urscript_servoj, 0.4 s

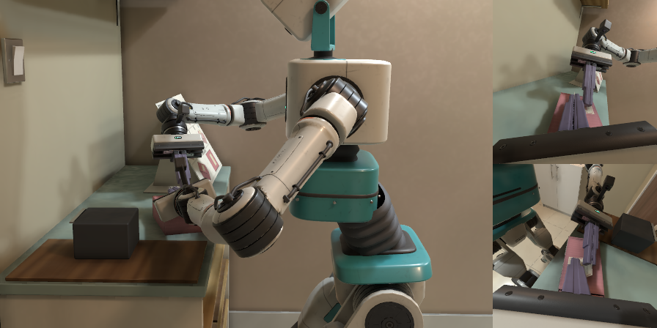R joints 66 44 -69 100 -65 75 -66, 390 -50 73, -30 66 -69, 91 42 1, 0. L joints 41 53 -76 121 -19 0 -88, 415 -23 77, 39 -91 -13, -85 -41 34, 0. Torso joints 288. Base. Camera 104 1290 412, 10 -98 -19, -99 -10 1
servoj([1.1575, 0.7673, -1.2071, 1.7451, -1.1288, 1.3163, -1.1596]) # right
rq_move(255) # right
servoj([0.7180, 0.9305, -1.3298, 2.1153, -0.3366, 0.0037, -1.5406]) # left
rq_move(254) # left
set_torso([0.288])
set_base([0.000, 0.000, 0.0000])

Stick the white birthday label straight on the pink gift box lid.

servoj([1.1536, 0.7642, -1.2186, 1.7420, -1.1450, 1.3180, -1.1574]) # right
servoj([0.7268, 0.9306, -1.3337, 2.1139, -0.3333, 0.0046, -1.5368]) # left
rq_move(222) # left
set_base([0.000, 0.000, -0.0001])
